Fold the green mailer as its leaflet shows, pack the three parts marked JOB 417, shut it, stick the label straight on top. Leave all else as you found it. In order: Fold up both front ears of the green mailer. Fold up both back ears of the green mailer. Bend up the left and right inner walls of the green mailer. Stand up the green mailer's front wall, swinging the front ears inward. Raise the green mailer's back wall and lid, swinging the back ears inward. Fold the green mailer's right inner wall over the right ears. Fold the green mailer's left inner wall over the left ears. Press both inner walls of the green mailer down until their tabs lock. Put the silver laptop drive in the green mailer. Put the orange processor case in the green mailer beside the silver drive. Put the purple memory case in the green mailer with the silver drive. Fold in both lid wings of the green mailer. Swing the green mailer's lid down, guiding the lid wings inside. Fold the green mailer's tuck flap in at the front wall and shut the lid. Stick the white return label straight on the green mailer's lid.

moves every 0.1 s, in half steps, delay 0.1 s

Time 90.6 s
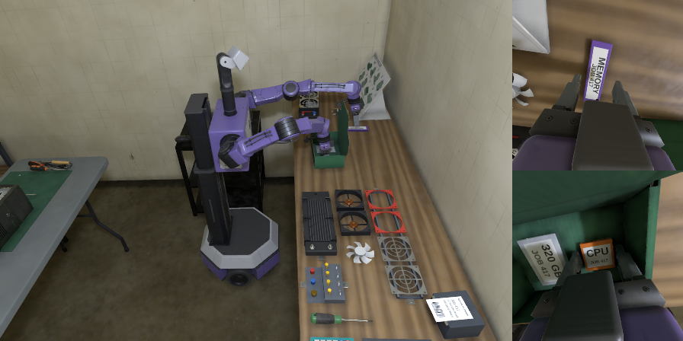C538 R572790628518598500498500400065e517700568 L624779700517599498490500400060e531725706

R501408498e476466488 L500542503500502500500
R500368500e468454486 L500560503
R498360499500498500500e465454486 L500562503
R496362489500492500500e464458477 L502548501
R494374476503484497500e463464461 L502532501500500500476
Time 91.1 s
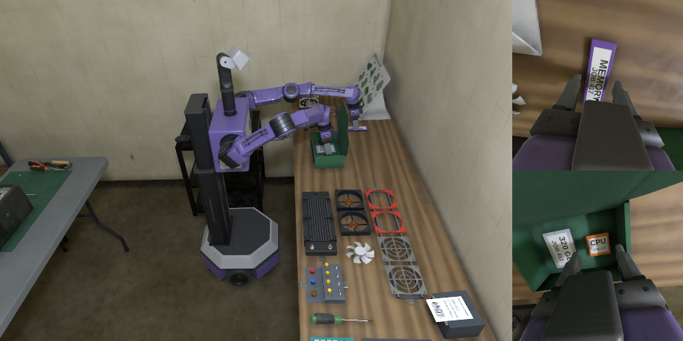C538 R572767628518598500499500400065e511692565 L624789700517599498489500401060e531730707

R489406457507474495500
R485442440509464492492
R483476430509458492500 L498500499
R483492428509454489491 L500492497500502500500
R483498428509454489500e466542392 L501452498500512500494
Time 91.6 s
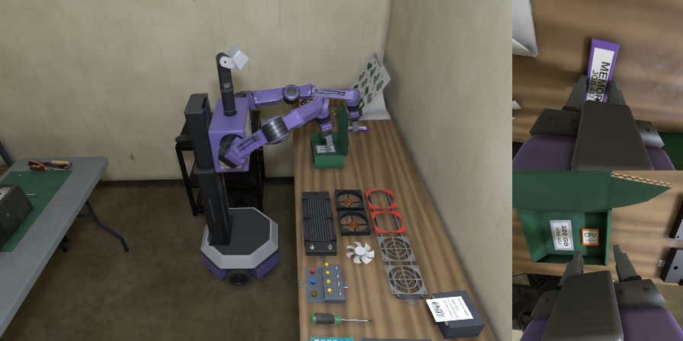C538 R569754616522597511523505403048e503691547 L624790700517599498489500401041e531730707

R483500428509454489491 L499406502500522500500
R481500426511454491500 L487372502500532500500
R483500430511454491491 L471370507500538500500
R489500441509458489500 L448402511500538500500e460402597
R496498455508464491500 L429442516500536500500e443412622
